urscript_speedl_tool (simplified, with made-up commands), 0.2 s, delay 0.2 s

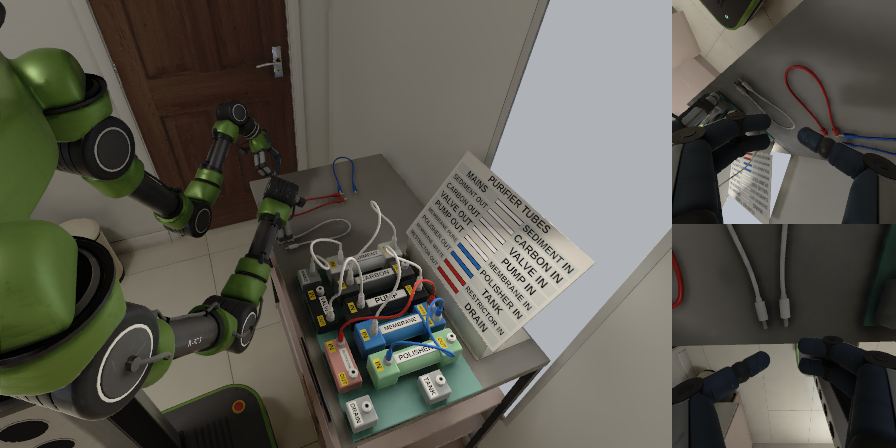R -163 836 809, 0 100 2, 41 2 -91, 27, tips 0 -22 129, 12 22 130, -12 21 130. L -194 770 1027, 42 80 -44, 34 31 89, 26, tips 0 22 129, 12 -21 130, -12 -21 131. Base. Camera 1757, 1 70 72, 100 -1 0

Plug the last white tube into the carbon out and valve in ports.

right: speedl(in_tool([0.087, 0.016, 0.112, 0.01, -0.06, 0.00]), a=5)
right: rq_move(224)
right: set_thumb([0.000, 0.015, -0.007])
right: set_index([0.000, -0.011, -0.006])
right: set_middle([0.000, -0.008, -0.006])
left: speedl(in_tool([0.000, 0.000, 0.000, 0.00, 0.00, 0.00]), a=5)
left: rq_move(203)
left: set_thumb([0.000, 0.000, 0.000])
left: set_index([0.000, 0.000, 0.000])
left: set_middle([0.000, 0.000, 0.000])
set_base([0.000, 0.000, 0.00])
